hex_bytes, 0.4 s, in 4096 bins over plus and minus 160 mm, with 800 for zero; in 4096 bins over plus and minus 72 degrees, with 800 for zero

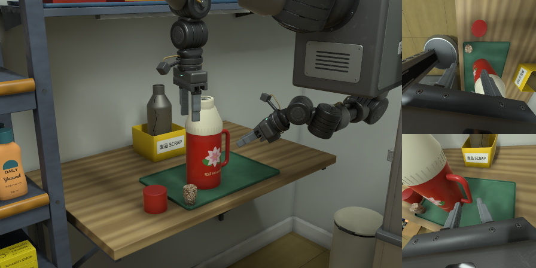R 134 458 1288, -75 58 33, 40 -1 92, 36. L -29 318 1110, 0 100 1, -47 -1 89, 56. Base. Camera 588, 0 32 95, 100 0 0

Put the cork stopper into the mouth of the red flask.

8017FD80A800800800AB58147E4CC680580486F7D8800800800
